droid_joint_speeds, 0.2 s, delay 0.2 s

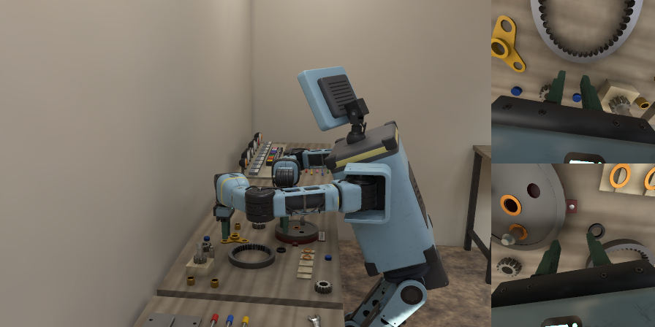R joints 104 12 -89 112 82 -92 75, 358 15 80, 0 0 -100, -42 91 0, 45. L joints 110 33 -91 88 -92 88 -119, 548 174 92, -1 0 -100, -11 99 0, 27. Torso joints 442. Base. Camera -34 1794 831, 29 -92 -26, -96 -29 -1

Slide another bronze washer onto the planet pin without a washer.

[-0.08, -0.44, -0.07, -0.07, -0.09, -0.02, 0.38, 0.59, 0.00, 0.00, 0.00, 0.00, 0.00, 0.00, 0.00, 0.76, 0.000, 0.000, 0.000, 0.00]
